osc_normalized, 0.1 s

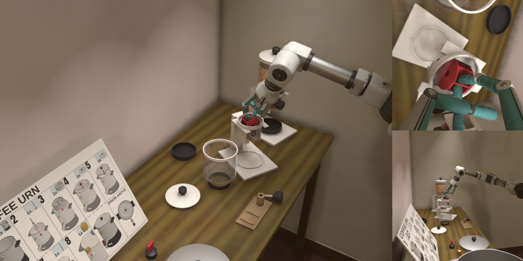R 450 -780 208, 27 -39 -88, 51 -72 47, 33, tips 0 53 155, 6 4 200, -6 4 200. Base. Camera 513 465 986, 9 -82 -56, -99 -11 -1

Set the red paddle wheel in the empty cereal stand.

[0.000, 0.000, -0.031, 0.000, 0.000, 0.000, 0.67, 0.000, 0.000, 0.000, 0.000, 0.000, 0.000, 0.000, 0.000, 0.000, 0.000, 0.000, 0.000]
